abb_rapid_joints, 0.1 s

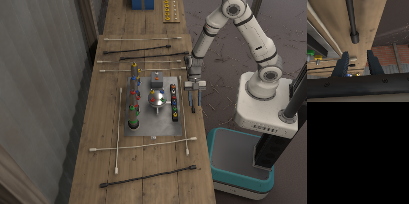R joints -4 33 133 62 50 18, 382 171 908, -23 66 -72, -95 -32 1, 36. Torso joints 531. Base. Camera 337 1122 2057, 18 -61 -77, -96 -28 0
MoveAbsJ [-3.7,32.6,133.4,62.4,49.5,18.5], vmax, fine, tool0;
g_MoveTo 36.1;
Set_torso [531.2];
Set_base [0.0,0.0,0.0];

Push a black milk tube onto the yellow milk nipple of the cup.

MoveAbsJ [-3.8,33.3,133.6,63.3,49.0,17.3], vmax, fine, tool0;
Set_base [0.2,0.0,0.0];
